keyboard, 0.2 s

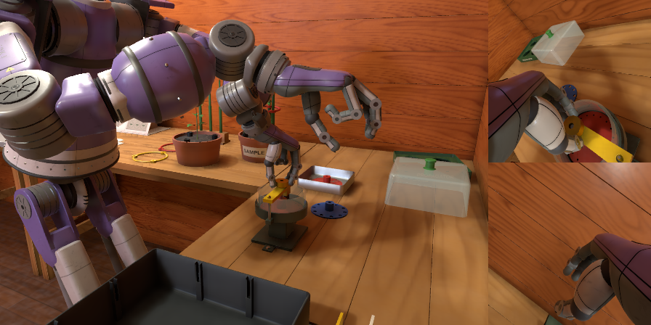R 160 131 547, 45 88 -13, 85 -47 -26, 40, tips 15 20 124, 24 74 125, 6 74 125, -10 40 66. L 85 292 796, 0 100 0, -87 0 -49, 27, tips 14 -23 125, 24 -64 126, 6 -65 126, -10 -40 66. Base. Camera 434, 0 30 95, 100 1 0

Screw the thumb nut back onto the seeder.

L> f1 e11 x17 thumb 2 -14 -4 index -1 2 -2 middle 0 7 -2 ring 0 0 -2
